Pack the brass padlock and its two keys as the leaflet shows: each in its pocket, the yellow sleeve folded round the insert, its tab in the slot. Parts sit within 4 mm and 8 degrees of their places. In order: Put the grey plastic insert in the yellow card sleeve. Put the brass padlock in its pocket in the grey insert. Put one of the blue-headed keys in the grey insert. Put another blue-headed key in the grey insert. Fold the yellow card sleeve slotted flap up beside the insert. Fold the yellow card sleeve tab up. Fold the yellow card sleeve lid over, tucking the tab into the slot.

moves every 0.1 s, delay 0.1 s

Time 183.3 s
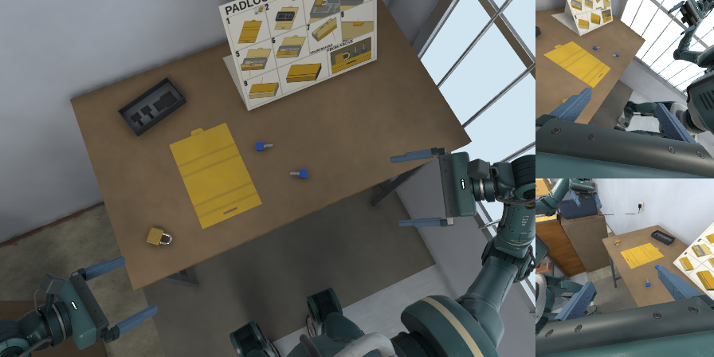C573 R567680297413550503492480598110e639718268 L447690253572555543563475427110e410702168

hold
B501499502
B505495508
B509489516
B514483523
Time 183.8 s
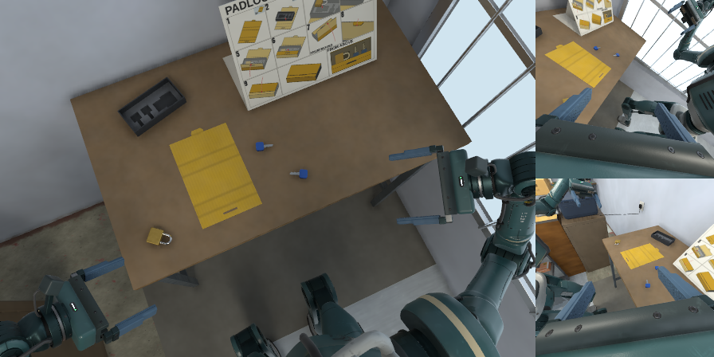C573 R566679298413550502491479597110e639718270 L446689253571555544564475428110e410702168

B518479530
B522475536
B526471542
B528469546
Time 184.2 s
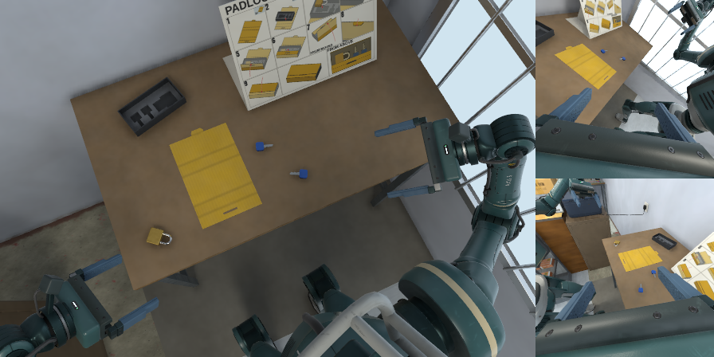C573 R561680312413550494481480596110e636718289 L446689256567555551571475434110e418702167

B530467549
B531466550
B532465551
B531466551
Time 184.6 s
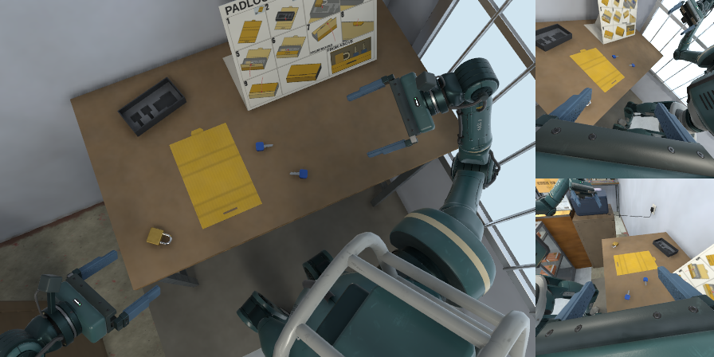C573 R551680330415550482469480593110e628718320 L445689259559555559579475444110e430702167

B530467549
B528469545
B526472541
B522475537
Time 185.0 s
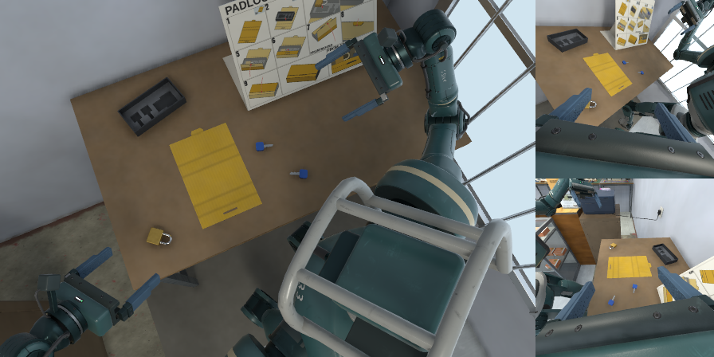C573 R538680349419550470455480587110e615718349 L443689263550555567586475456110e442702170

B518479531
B514484524
B510489517
B505494509
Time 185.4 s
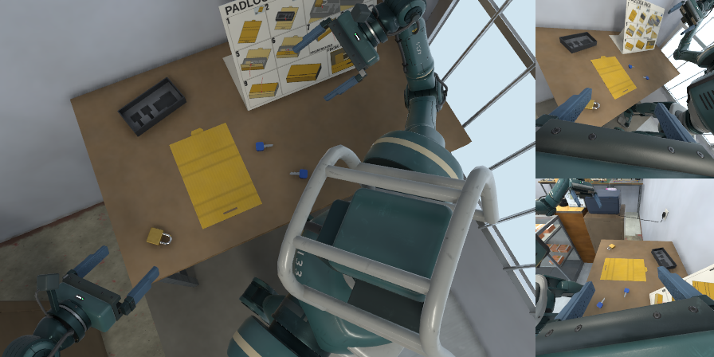C573 R527680360422550462447480582110e605718368 L442689265543555572590475465110e449702172

hold
hold
hold
hold
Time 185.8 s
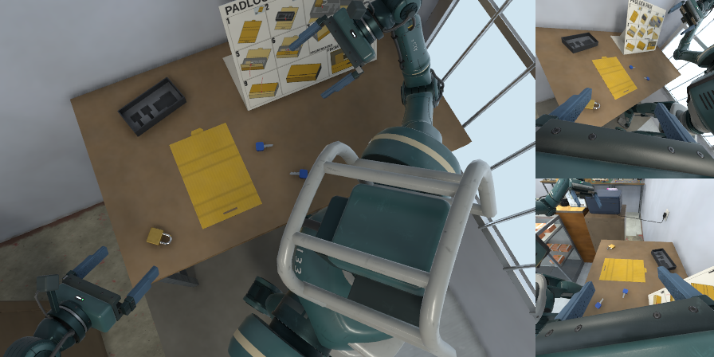C573 R526680361422550461446480582110e603718370 L442689265542555572591475466110e450702172

hold
R489498505494503498460 L496513505497498502460
R476495511487507494460 L492529510492496505460
R462493516481510491460 L487547516488495508460
R453494519477513488460e489469520 L485559521485494511460
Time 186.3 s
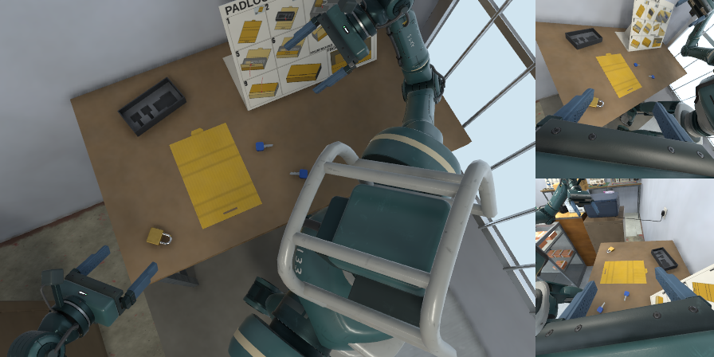C573 R521679363423549460449490586097e603714372 L440695267538560570592476470099e450702173

R447499518476514486460e471476520 L485561523484493514460
R444504515478515485460e459485517 L486558523484494516461
R441512510480516483460e451491513 L489546519487495515500
R438519505482516481500e445494508 L493532514491496512500
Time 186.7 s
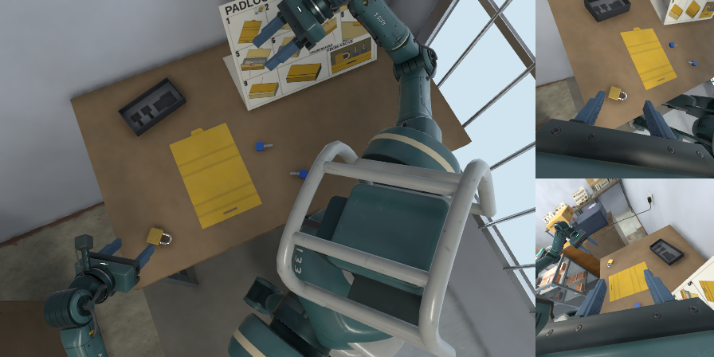C573 R499679370425551458468528591061e592704381 L434721277519580556598489483063e447707181

R439527500486516479500e444496503 L496517508495498508500
R441535497490517478500 L498506503
R446543497495518479500 L500501500
R450549498500519480500
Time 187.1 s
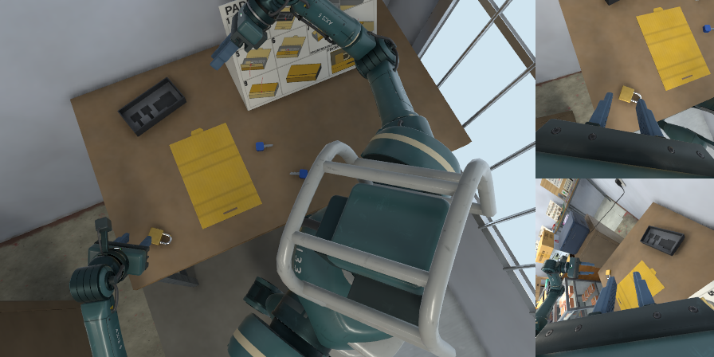C573 R473690371433564462502552585030e569701383 L432730281507587550599500486042e446710186

R455554501504520480500
R460558506508521482500
R466559515514522485500
R470559523519522487500
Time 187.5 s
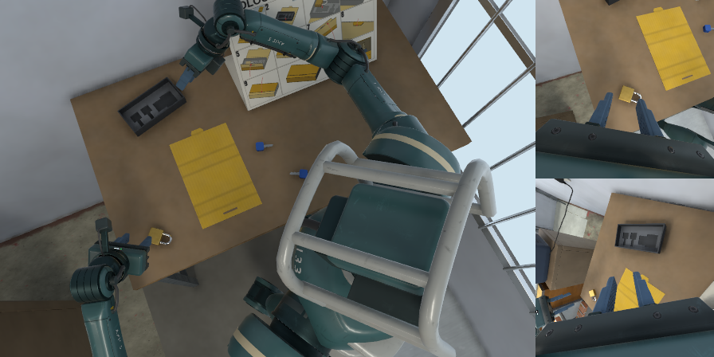C573 R454713371447583483541542581030e551701379 L432730281507587550599500486042e446710186

R475551532522522491500
R480542538524521495500
R486529535521517498500
R491518526516512499500
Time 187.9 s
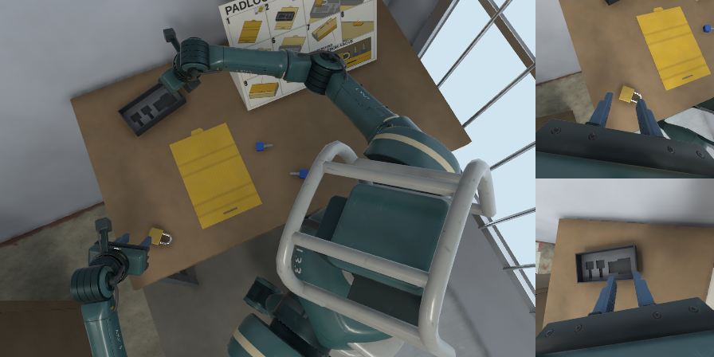C573 R443735384461589525569511571030e539702373 L432730281507587550599500486042e446710186

R495509515509506500500
hold
hold
hold
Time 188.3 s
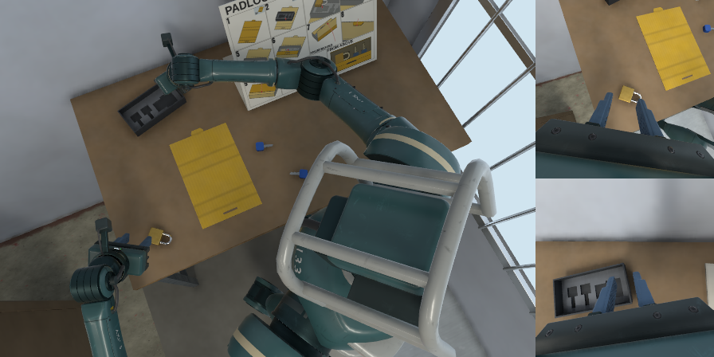C573 R441740392465584541577500564030e535702370 L432730281507586550599500486042e446710186

R499508500501500499500
R499517500502499499500
R499519499
R500517500501500500500
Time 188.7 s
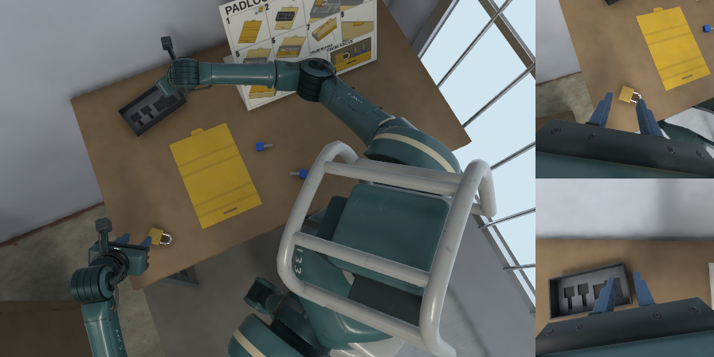C573 R440743391465584542576499565030e535703369 L432730281507586550599500486042e446710186

R500516500
R500514500
R500508500
hold
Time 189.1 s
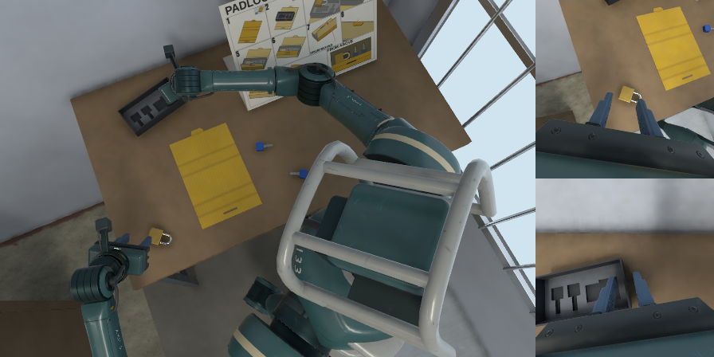C573 R440750391465583543576498565030e535706368 L432730281507586550599500486042e446710186

hold
R500500500500500500470
hold
hold
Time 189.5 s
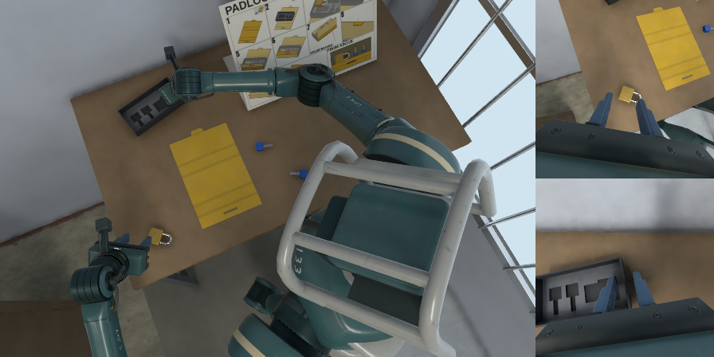C573 R440751391465583543576498565030e535706368 L432730281507586550599500486042e446710186

hold
hold
hold
hold
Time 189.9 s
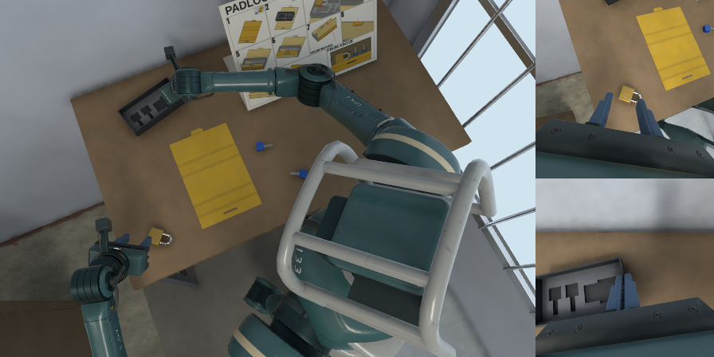C573 R440751391465583543576498565002e535706368 L432730281507586550599500486042e446710186

hold
R500488499500499500500
R500478497500497500500
R500477488500488500500
R501485479500478500500
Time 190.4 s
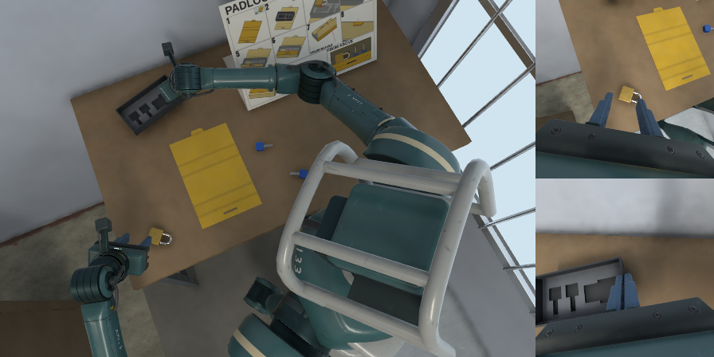C573 R440745390464583542573498568002e535705369 L432730281507586550599500486042e446710186

R501491473500472501500
R502495471500470501500
R502496470499470500500
R502496471499470500500
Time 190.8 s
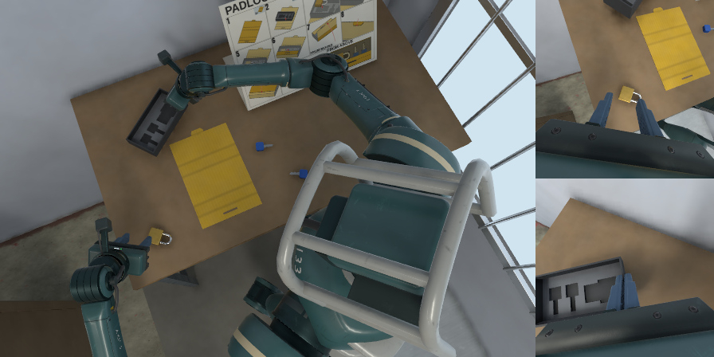C573 R441742379450583524539497592002e542704374 L432730281507586550599500486042e446710186

R502497471500470501500
R503497470500471501500
R504498470499471500500
R504498471499470500500
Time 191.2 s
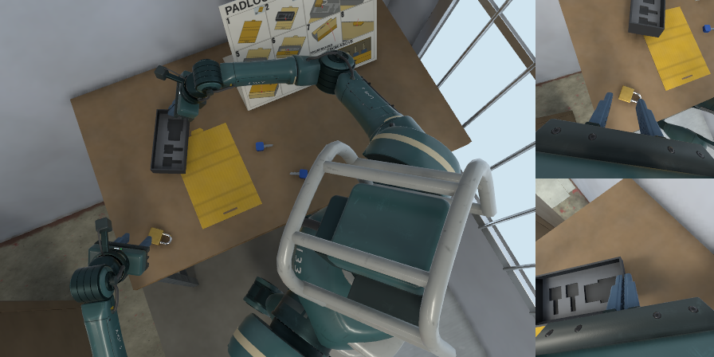C573 R442740366445584500496497600002e546704376 L432730281507586550599500486042e446710186

R504499471500470501500
R504499470500470501500
R505500470500470500500
R506500471500470500500
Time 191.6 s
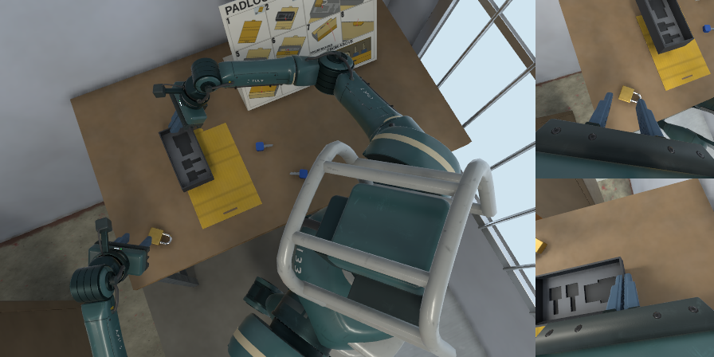C573 R443740354450584478457498590002e546704375 L432730281507586550599500486042e446710186

R507501472499470500500
R507501472499470500500
R506501472500471501500
R507502472500471501500
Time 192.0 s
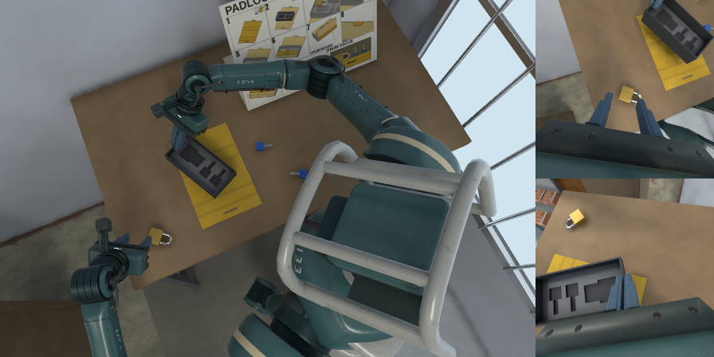C573 R446741342465584458422499562002e540704373 L432730281507587550599500486042e446710186

R508503473500470500500
R507504474500470500500
R507504474500470500500
R508505474500471500500
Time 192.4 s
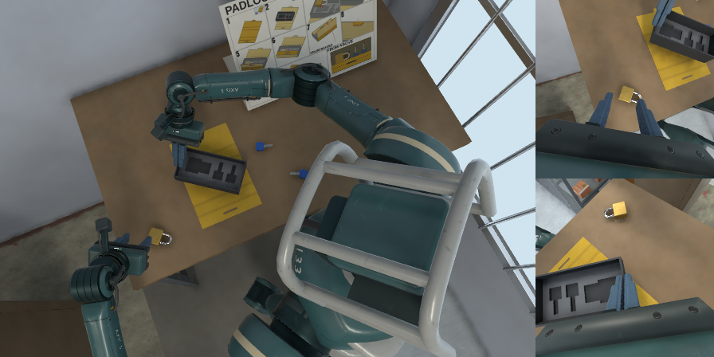C573 R450743328489584446401498517002e532704367 L432730281507587550599500486042e446710186

R508505475500471500500
R508505475500471500500
R506504479500475500500
R505503484500481500500
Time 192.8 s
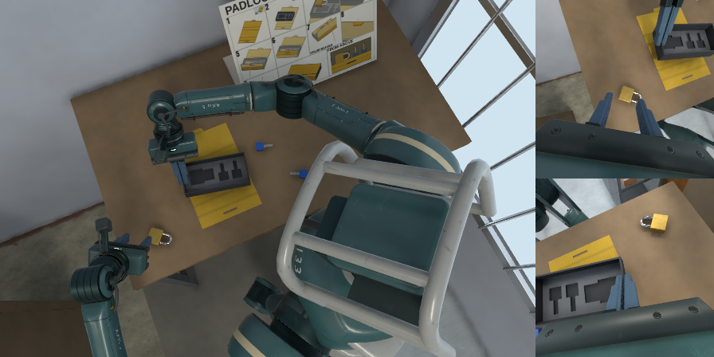C573 R453745318514583447404498473002e521702358 L432730281507587550599500486042e446710186

R503502492500490500500
hold
R500500500500499500500
hold
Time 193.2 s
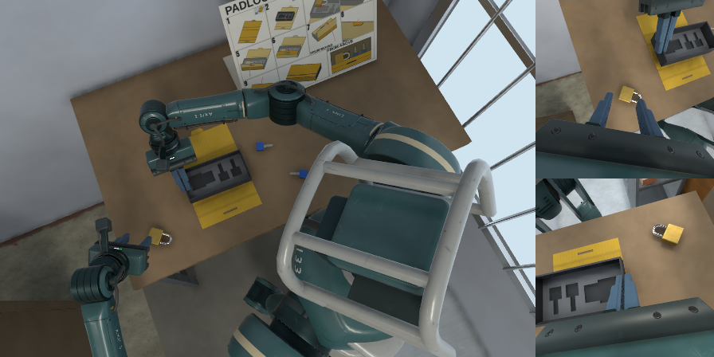C573 R454745315521583449408498461002e517701354 L432730281507586550599500486042e446710186

hold
R500505500501499499500
R501510500502499499500
R501511499502499499500
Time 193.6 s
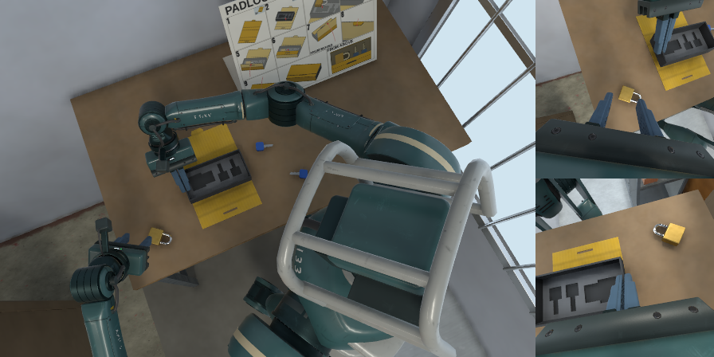C573 R454747314522584450409499459002e517701353 L432730281507586550599500486042e446710186

R500509500502499499500
R500509500
R500508500
hold
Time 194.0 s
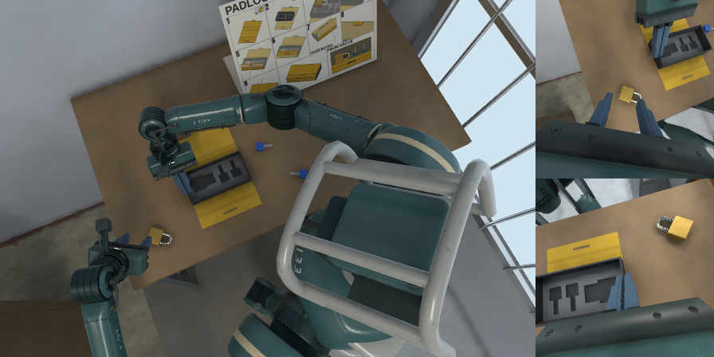C573 R454751314523585452409501458002e516702351 L432730281507586550599500486042e446710186

hold
R500501500
hold
R500501500500500500518 L498500499500499500500
L488498496500497500500
L475497491500495500500
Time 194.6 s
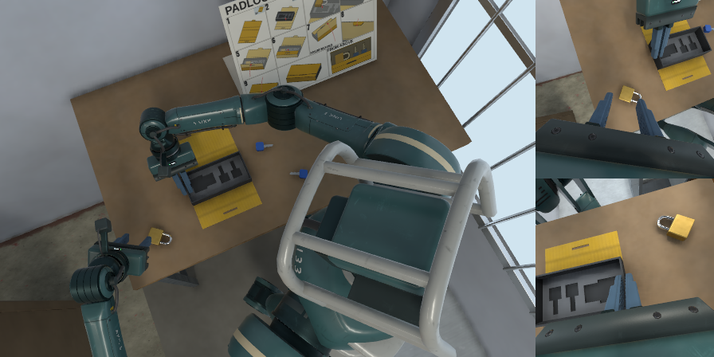C573 R454752314523585452409501458010e516703351 L431730280506587550599500487042e446710185

L461496486500492500500
R500498500 L451496482500489500500
R500489500 L447499481500489500500
R500479499500501500540 L449503481500489500500
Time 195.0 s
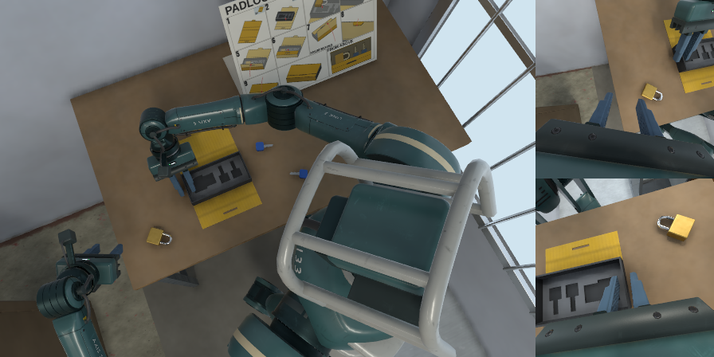C573 R454751314523585452409501458020e516703351 L413728274500587550600500500042e445707184

R498476496500506500500 L459503485500491500500
R495479493500513500500 L472503489500494501500
R492486489500521500500 L486502495500497501500
R491493485499526499500
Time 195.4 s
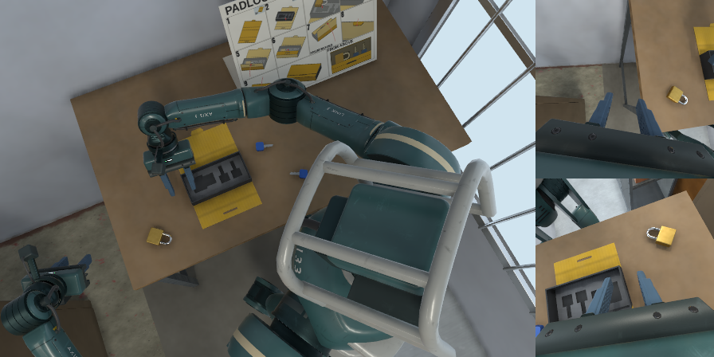C573 R452741312516585450404500471048e517700354 L397730269495586550599500511042e444706185

R490497485499528499500
R489498485500529500500e511512507
R489498485500530500500
R489498486499530499500
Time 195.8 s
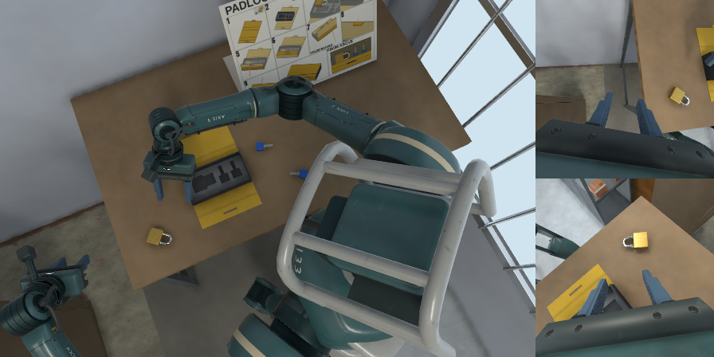C573 R448740305493585447401500514060e522704358 L397730269494586550599500512042e444706185

R489499487499529499500
R490500487500529500500
R490500487500529500500
R490500487500530499500
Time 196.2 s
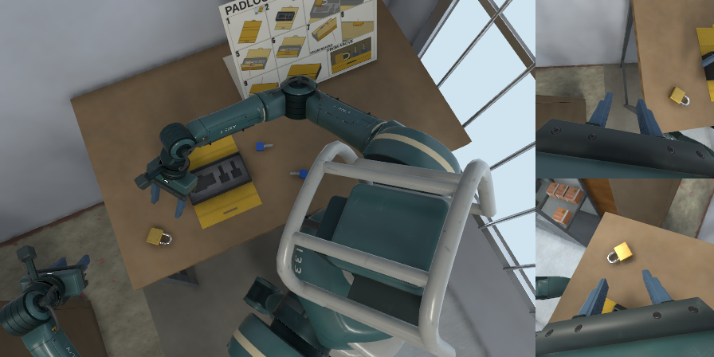C573 R443740300473584454413500550060e525706360 L397730269494586550599500512042e444706185

R490501487500530499500e495504492
R490501488500530500500e493506488
R491502489500529500500
R491502489500529499500
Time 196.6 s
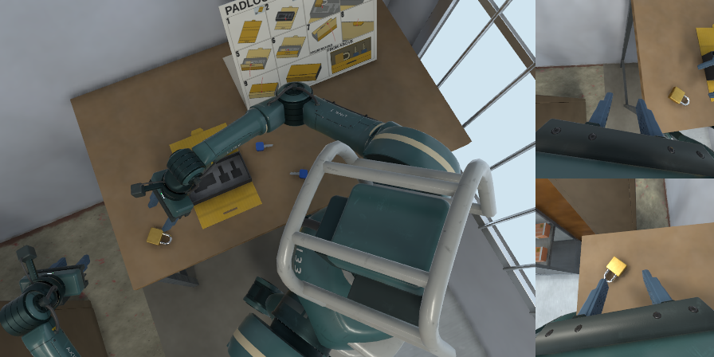C573 R438740294454584472448500585060e523708356 L397730269494586550599500512042e444706185

R492502489500530499500
R492503489501530500500
R492503489501530500500
R493504490500529500500
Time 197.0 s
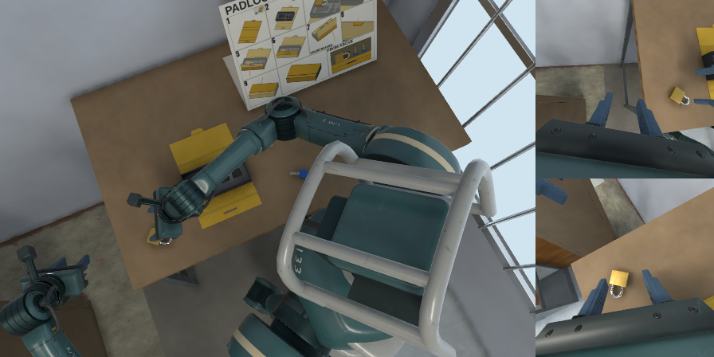C573 R435740290446584492484500599060e517709348 L397730269494586550599500512042e444706185

R494503491500525500500
R496502493500520500500e487491480
R498501496500511500500e491489491
hold
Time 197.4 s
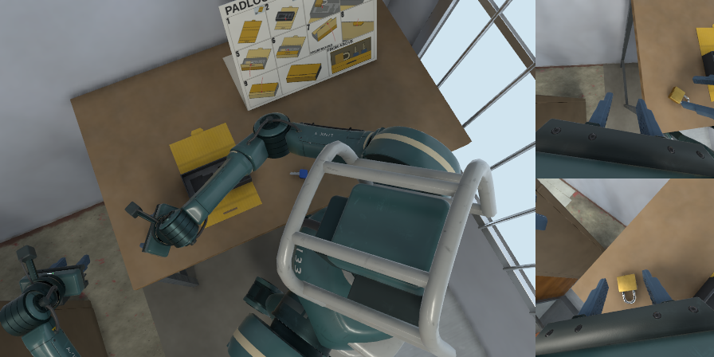C573 R433741286447584512522500598060e510708336 L397730269494586550599500512042e444706185

hold
hold
R500507499500500500500
R500515499e500501500
R500519500500501499500e500497502
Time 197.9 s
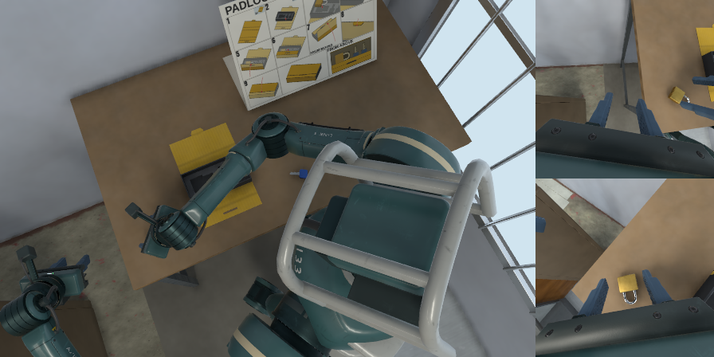C573 R432742286447584514525500597060e510707336 L397730269494586550599500512042e444706185

R500518501e500499501
R501517500
R501514500
R500507500
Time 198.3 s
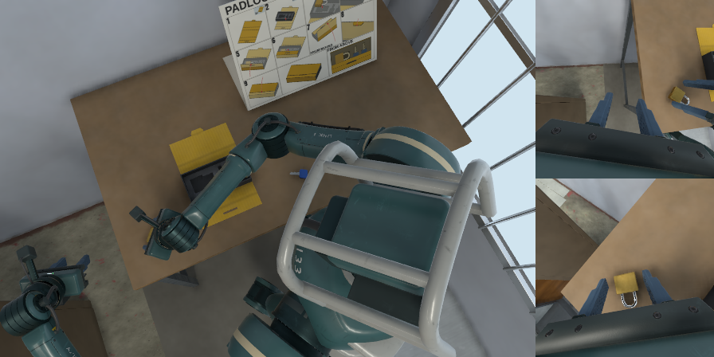C573 R432750286448584514525500597060e510707336 L397730269494586550599500512042e444706185

R500502500
hold
R500500500500500500493
R500500500
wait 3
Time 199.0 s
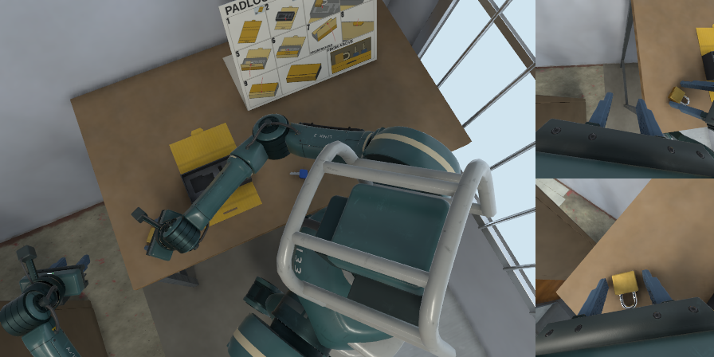C573 R433752286448584514525500597060e510708336 L397730269494586550599500512042e444706185

hold
R500500500500500500493
hold
R500500500500500500493
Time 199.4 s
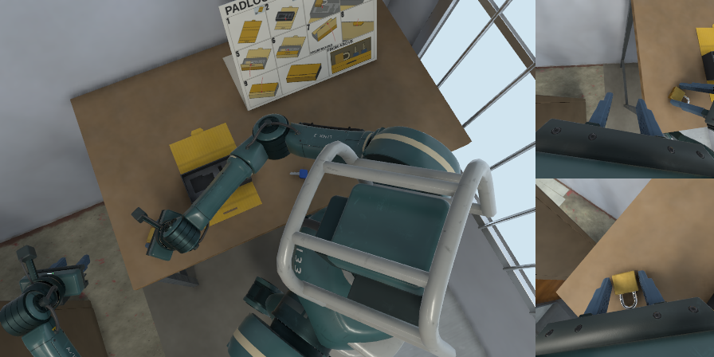C573 R433752286448584514525500597047e510708336 L397730269494586550599500512042e444706185

hold
R500500500500500500493
hold
hold
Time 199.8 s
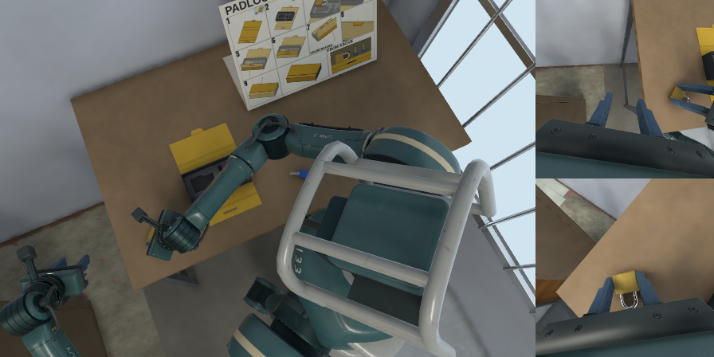C573 R433752286448584514525500597040e510708336 L397730269494586550599500512042e444706185

hold
R500489500
R501478501
R505473507500496501500
R511475515500491501500
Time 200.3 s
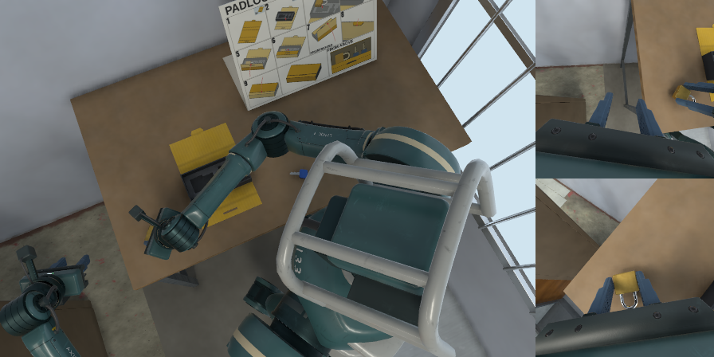C573 R433746286448584513525500597040e510706336 L397730269494586550599500512042e444706185

R520481527500484500500
R528489537500479500500
R531495542499476500500
R532498542499476500500
